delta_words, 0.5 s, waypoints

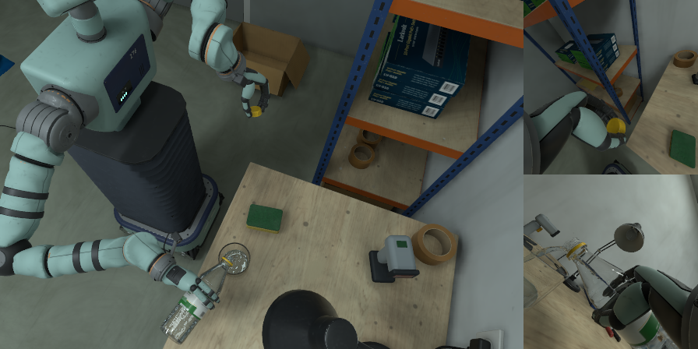R -90 852 133, 64 64 -42, 52 -76 -38, 32, tips 16 14 103, 16 62 104, -1 55 107. L 7 647 519, 5 92 -38, -71 -23 -67, 25, tips 13 -19 105, 18 -56 105, 4 -57 105. Camera 954, 3 88 47, 100 -3 0

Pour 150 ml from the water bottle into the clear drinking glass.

R left 1 up 1 near 1 tipaway 0 close 15t501537488i501481496m504479491 L right 0 close 15t501486497i499510497m500503499
